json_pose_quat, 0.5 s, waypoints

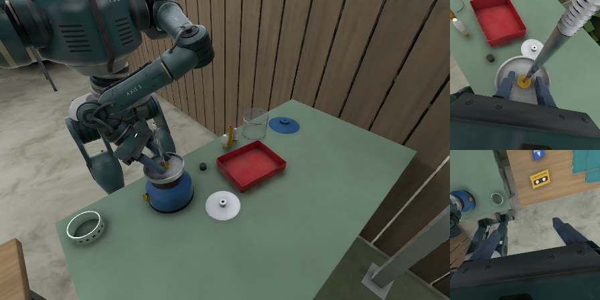R 322 -446 453, 0 0 -100, 0 -100 0, 110. L 407 -18 143, 46 48 -75, 71 -70 -1, 42. Base. Camera 858 -179 570, -58 50 -65, 65 76 0
{"right": {"position": [0.322, -0.446, 0.453], "rotation": [0.000, 1.000, 0.000, 0.000], "gripper": 0.110}, "left": {"position": [0.407, -0.018, 0.143], "rotation": [0.142, -0.862, -0.360, -0.327], "gripper": 0.042}, "base": [0.000, 0.000, 0.000]}

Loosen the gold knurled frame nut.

{"right": {"position": [0.322, -0.446, 0.452]}, "left": {"position": [0.408, -0.018, 0.142], "rotation": [0.067, -0.919, -0.174, -0.349]}}
